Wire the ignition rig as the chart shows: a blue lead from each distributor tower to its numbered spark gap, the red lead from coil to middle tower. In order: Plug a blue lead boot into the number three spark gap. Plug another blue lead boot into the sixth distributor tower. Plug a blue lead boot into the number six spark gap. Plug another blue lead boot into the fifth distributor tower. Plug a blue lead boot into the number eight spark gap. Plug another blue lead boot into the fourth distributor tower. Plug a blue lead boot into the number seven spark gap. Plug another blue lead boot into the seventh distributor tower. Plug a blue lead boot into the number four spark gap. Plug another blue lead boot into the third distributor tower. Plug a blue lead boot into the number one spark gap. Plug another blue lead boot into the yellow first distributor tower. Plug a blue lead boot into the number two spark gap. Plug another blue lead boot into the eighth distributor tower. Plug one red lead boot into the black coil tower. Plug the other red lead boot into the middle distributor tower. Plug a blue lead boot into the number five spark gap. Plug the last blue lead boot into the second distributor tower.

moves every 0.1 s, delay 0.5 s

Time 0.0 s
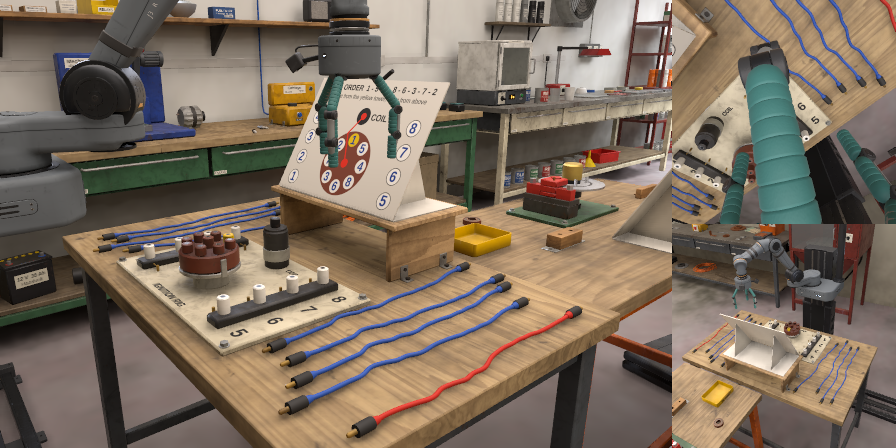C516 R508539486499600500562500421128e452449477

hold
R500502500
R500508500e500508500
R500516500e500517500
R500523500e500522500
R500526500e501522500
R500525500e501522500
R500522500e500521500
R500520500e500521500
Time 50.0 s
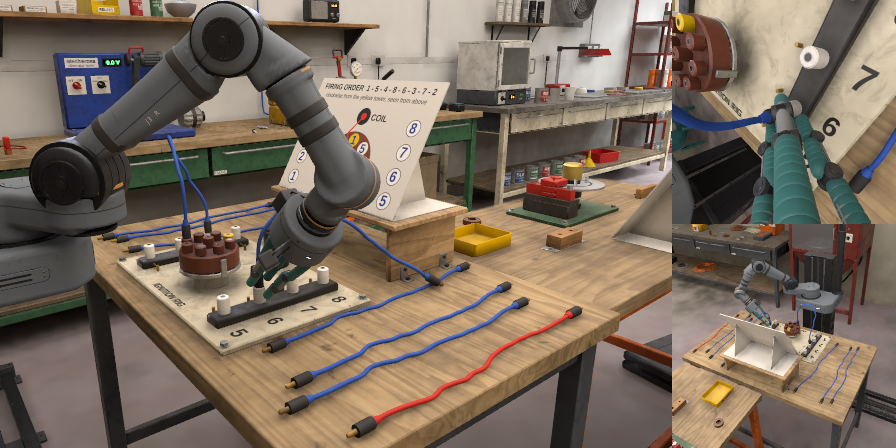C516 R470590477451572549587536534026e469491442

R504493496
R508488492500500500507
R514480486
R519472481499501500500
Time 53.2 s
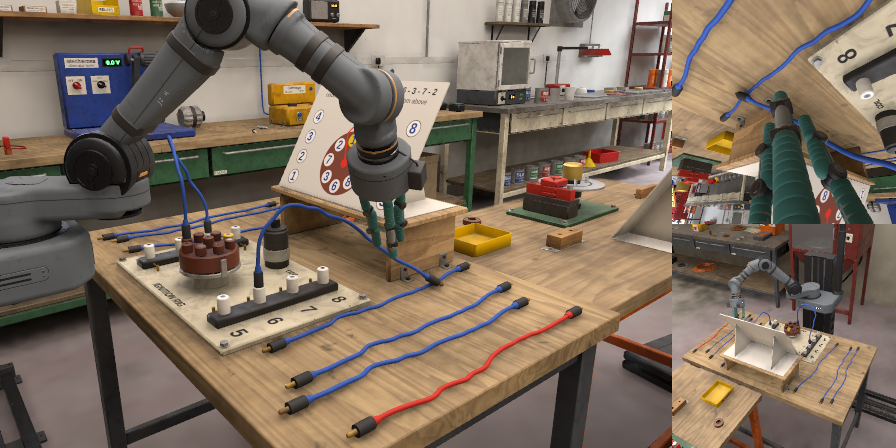C516 R527577490515588545419537455033e464482461

R509504504505516502500
R506502504503511502500
R503501501501506501500
hold
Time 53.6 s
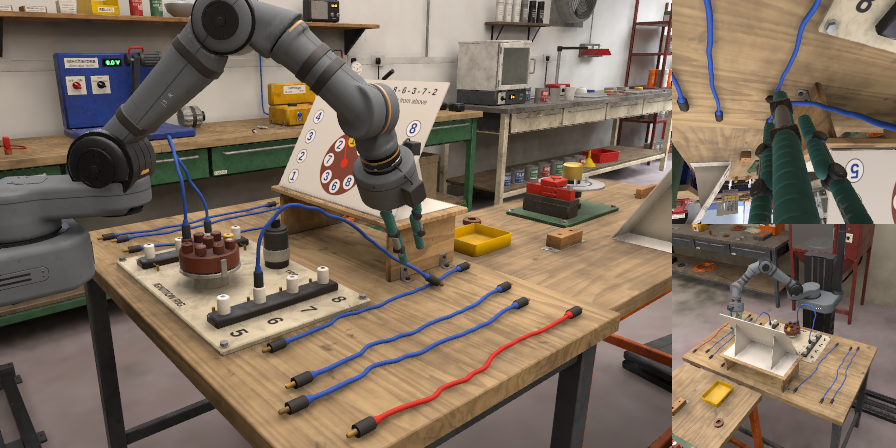C516 R535581494527586544404529501033e465484465

hold
hold
R505506507500499500500
R511512514501499501500
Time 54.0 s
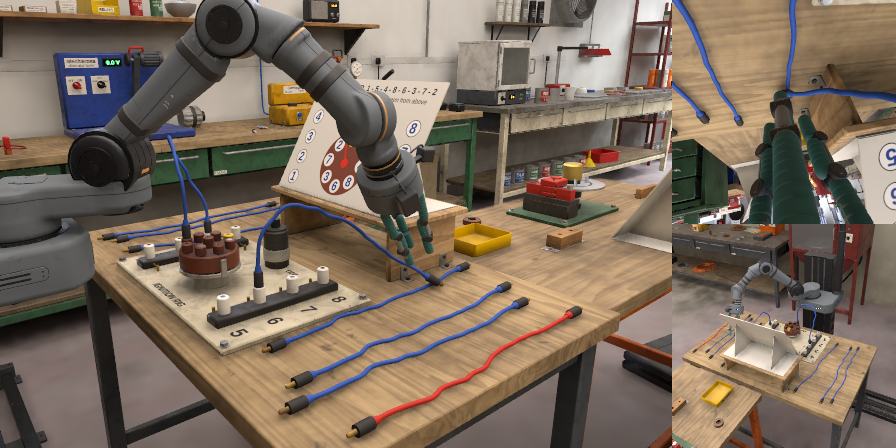C516 R538582495532585542406524524033e466485468

R516518520501499502500
R518521521501499502500
R516522521501499501500
R514521518500499500500
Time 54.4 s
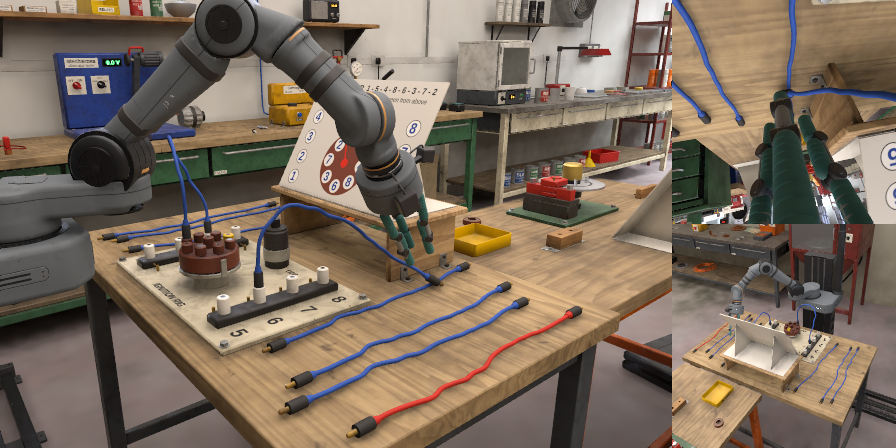C516 R539582495533585542406525524033e465485468

R511519514
R508516511
R505510506
R503505504501500500467
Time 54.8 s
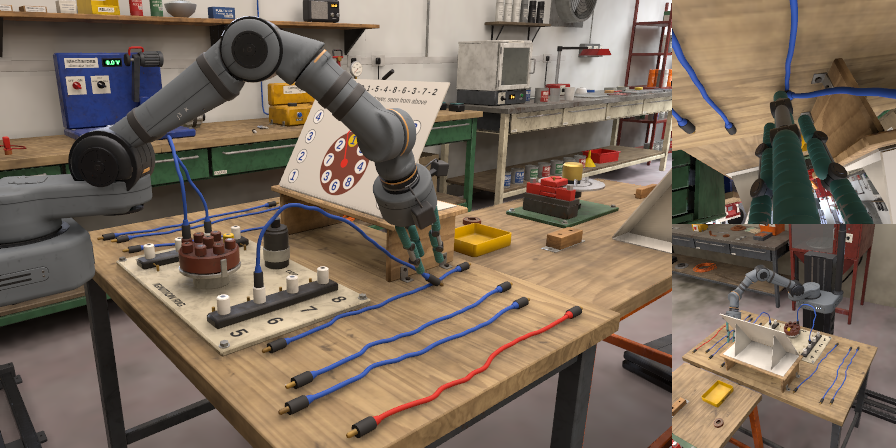C516 R545591504529585544405521523033e473494471

R501503502
R501502501
R501501500
R501501500
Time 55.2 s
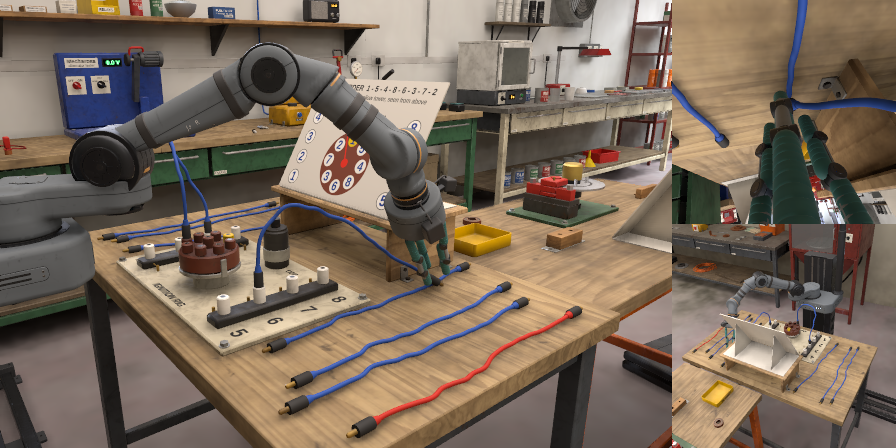C516 R549599510528585544405521522033e478502475

hold
hold
R500500500
hold
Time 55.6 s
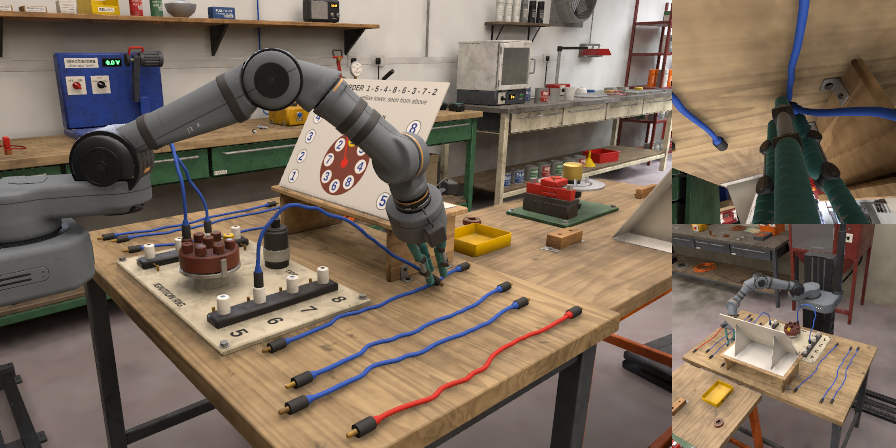C516 R550600511528585545405520522019e479504475

R500497499
R500494499
R500490499
R501487499
R501484499
R502483499
